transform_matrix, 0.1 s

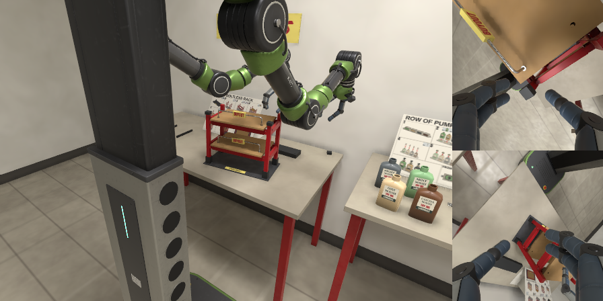R 662 -266 1114, -23 38 -89, -73 54 42, 50, tips 0 -34 145, 12 33 147, -12 33 146. L 646 -22 1105, -36 17 -92, 70 -60 -39, 51, tips 0 34 145, 12 -34 147, -12 -33 147. Base. Camera -479 -561 1477, 73 52 -44, 59 -81 1
right matrix: -0.642 -0.731 -0.230 0.662 -0.750 0.538 0.384 -0.266 -0.157 0.419 -0.894 1.114; gripper: 0.050; thumb: 0.000 -0.034 0.145; index: 0.012 0.033 0.147; middle: -0.012 0.033 0.146
left matrix: 0.614 0.701 -0.363 0.646 0.783 -0.598 0.172 -0.022 -0.096 -0.390 -0.916 1.105; gripper: 0.051; thumb: 0.000 0.034 0.145; index: 0.012 -0.034 0.147; middle: -0.012 -0.033 0.147
base: 0.000 0.000 0.000

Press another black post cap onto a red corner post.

right matrix: -0.642 -0.732 -0.230 0.662 -0.751 0.538 0.383 -0.265 -0.157 0.418 -0.895 1.115; thumb: 0.000 -0.034 0.144; index: 0.012 0.034 0.146
left matrix: 0.614 0.701 -0.362 0.645 0.783 -0.598 0.171 -0.021 -0.096 -0.389 -0.916 1.105; middle: -0.012 -0.034 0.147
base: 0.045 0.035 0.000
